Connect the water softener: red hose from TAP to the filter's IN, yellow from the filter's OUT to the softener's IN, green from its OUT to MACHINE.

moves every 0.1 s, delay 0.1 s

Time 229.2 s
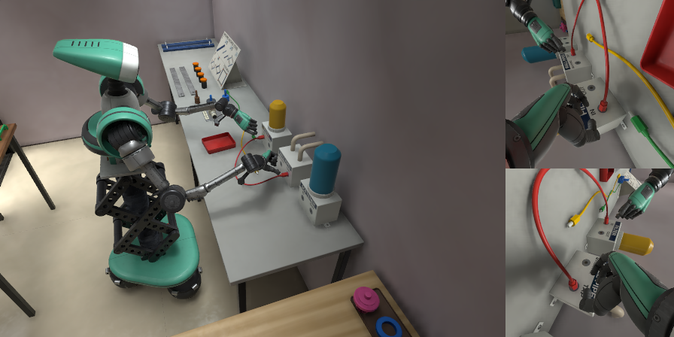C540 R529729523582557505489507599017t517524606i517570608m506543574r490541566l479539560e421724468 L504730607573557539457494590017t517475606i517431607m506456571r490460562l478460556e382720630

R497501512500519500500 L499500546498484500500l501501503
R496501510500519500500 L498501545498484500500r500500502
R495501509500519500500 L496501546498483500500l500500502
R494501509500519500500e491512529 L495501545498483500500e495504500
R494501509500519500500 L494501545498484500500e496503500
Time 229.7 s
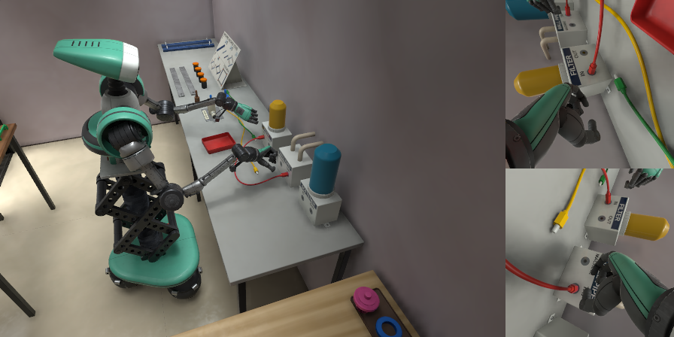C540 R526730528579557478523507597017t517524606i517570608m506543574r490541566l479539560e417730479 L502730632559559556433497574017t517476606i517431607m506456574r490460566l478461559e378721633

R493501508500519501500 L492502545498484500500
R492500508500520501500e496504523 L491501545499484500500
R491501508500520500500e499502517 L490501544499484501500
R491501508500519500500e502500514 L489501544498483501500
R490502508500519501500e504498513 L488502544498483500500
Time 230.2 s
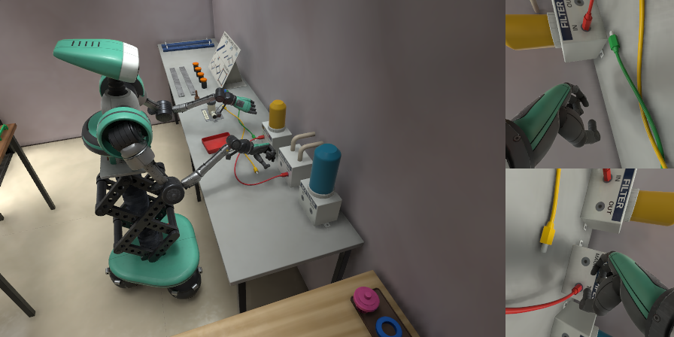C540 R522731531567559455552506585017t517524606i517570608m506543574r490541566l479539560e415733490 L497732654542561567416498554017t517476606i517431607m506456574r490460566l478461560e377722634

R489501509500519500500e506496513 L486502544499484500500
R488501509500519500500e508496513 L485502543499484500500
R487501510500519501500e510495514 L484502542498483500500
R487501511500520501500e512493515 L483502541498483500500
R486501512500520500500e512491515 L483502540498483500500
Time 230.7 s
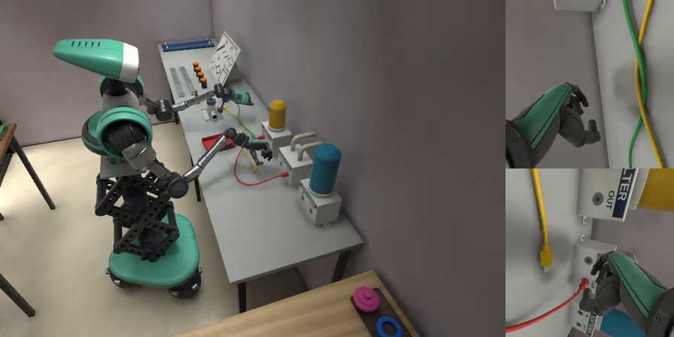C540 R515732535547560436577507563017t517524606i517570608m506543574r490541566l479539560e419730497 L488733677520564574404500526017t517476606i517431607m506456574r490460566l478461560e376721635

R485502513500519500500e512490517 L482506539498484500500
R485503514500518501500e512489517 L481510537498485500500
R485511513500517501500e510490517 L484517528499488501500
R487519512500515500500e503494517 L490523518500492501500
R492524508500510500500 L495523509500495500500
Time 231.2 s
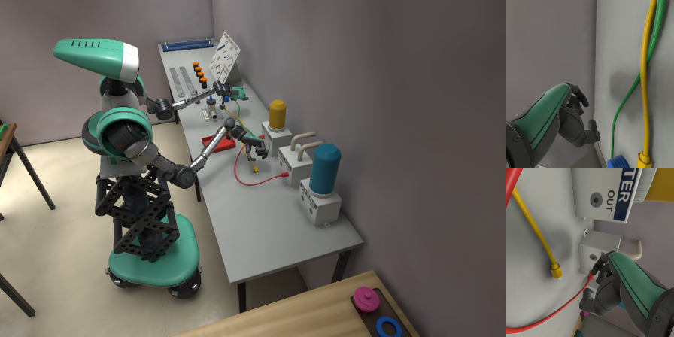C540 R506736541523561424594508534017t517524606i517570608m506543574r490541566l479539560e423726506 L478739695500567574400499501017t517476606i517431607m506456574r490460566l478461560e375721636

R496522504 L498518503
R499516500 L499511500
R499509500 L500506500
R500504500
R500501500
